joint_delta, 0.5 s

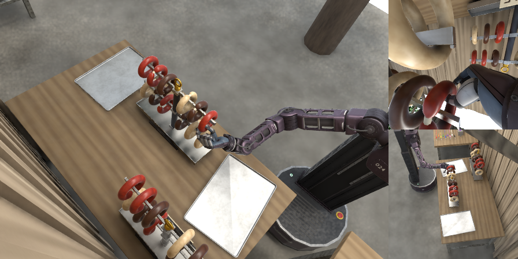R joints 15 53 -7 76 -70 -43 -13, 508 -617 266, 7 -76 65, 97 -9 -21, 9, tips 12 25 104, 12 55 105, 5 38 53, -8 36 47, -18 35 43. Torso joints 597. Base. Camera 983 -355 1158, -43 -27 -86, -68 72 12

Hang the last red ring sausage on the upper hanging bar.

R499499500498498500502512t500490500i500509500m500499504r500500503l500499503 B500500500
